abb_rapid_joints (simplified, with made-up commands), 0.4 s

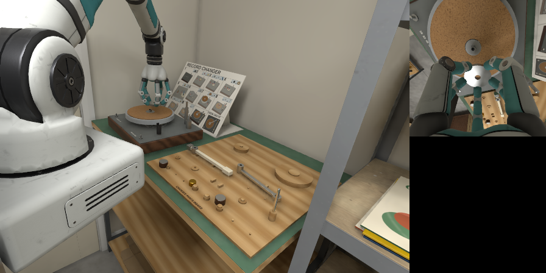R joints -26 47 73 0 60 118, 647 290 148, 0 0 -100, -4 -100 0, 47, tips 0 -31 146, 31 -11 146, 19 25 146, -19 26 146, -31 -10 146. Torso joints 755. Base. Camera -91 -349 436, 81 43 -41, 50 -86 8
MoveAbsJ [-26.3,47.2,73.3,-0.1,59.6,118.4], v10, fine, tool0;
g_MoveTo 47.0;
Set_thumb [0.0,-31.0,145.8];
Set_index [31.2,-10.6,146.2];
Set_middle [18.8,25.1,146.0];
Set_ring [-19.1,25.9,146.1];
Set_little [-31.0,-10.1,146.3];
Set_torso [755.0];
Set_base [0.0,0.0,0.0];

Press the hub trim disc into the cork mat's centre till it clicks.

MoveAbsJ [-28.8,55.4,62.5,0.0,61.8,121.2], v150, fine, tool0;
g_MoveTo 32.3;
Set_thumb [0.0,-21.9,142.1];
Set_index [15.3,-6.2,140.2];
Set_middle [10.2,14.3,140.4];
Set_ring [-9.4,14.9,140.9];
Set_little [-16.2,-6.8,140.9];
